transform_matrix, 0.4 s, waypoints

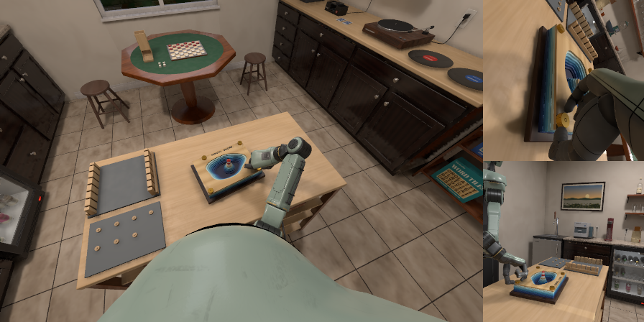R 586 -164 62, 36 -1 -93, 13 99 4, 17, tips 22 31 129, 23 81 130, 8 53 90, -13 48 79. Base. Camera 103 -11 796, 59 -9 -80, -15 -99 0
matrix: -0.923 0.126 0.364 0.586 0.132 0.991 -0.009 -0.164 -0.362 0.040 -0.931 0.062; gripper: 0.017; thumb: 0.022 0.031 0.129; index: 0.023 0.081 0.130; middle: 0.008 0.053 0.090; ring: -0.013 0.048 0.079
base: 0.000 0.000 0.000

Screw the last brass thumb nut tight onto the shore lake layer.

matrix: -0.922 0.136 0.363 0.587 0.142 0.990 -0.012 -0.162 -0.361 0.040 -0.932 0.061; gripper: 0.000; thumb: 0.022 0.036 0.129; index: 0.023 0.076 0.130
